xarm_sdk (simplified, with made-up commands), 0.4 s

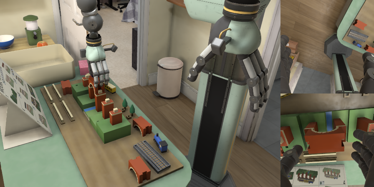R 393 -356 177, 1 0 -100, 34 94 0, 91, tips 0 -55 145, 23 53 147, 0 54 147, -23 54 147. L 562 253 444, 0 0 -100, 0 -100 0, 126, tips 0 76 145, 23 -74 147, 0 -74 147, -23 -74 147. Base. Camera 1055 432 729, -66 -54 -53, -65 76 2
right.set_servo_cartesian([393.2, -355.6, 176.7, 179.8, 0.6, 159.8])
right.set_gripper_position(614)
right.move_thumb(0.0, -55.0, 145.0)
right.move_index(23.0, 53.4, 146.6)
right.move_middle(0.0, 53.7, 146.8)
right.move_ring(-23.0, 53.6, 146.8)
left.set_servo_cartesian([562.3, 253.0, 444.4, -179.9, 0.1, 0.0])
left.set_gripper_position(850)
left.move_thumb(0.0, 75.7, 144.9)
left.move_index(23.0, -74.1, 146.5)
left.move_middle(0.0, -74.1, 146.5)
left.move_ring(-23.0, -74.1, 146.5)
base.move(0.0, 0.0, 0.0)

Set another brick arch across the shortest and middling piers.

right.set_servo_cartesian([393.5, -355.3, 178.6, 179.8, 0.5, 159.9])
right.set_gripper_position(621)
right.move_thumb(0.0, -55.3, 145.0)
right.move_index(23.0, 54.0, 146.6)
right.move_middle(0.0, 54.1, 146.8)
right.move_ring(-23.0, 54.0, 146.8)
left.set_servo_cartesian([562.4, 252.9, 444.2, -180.0, 0.1, 0.0])
base.move(0.2, -0.1, 0.0)
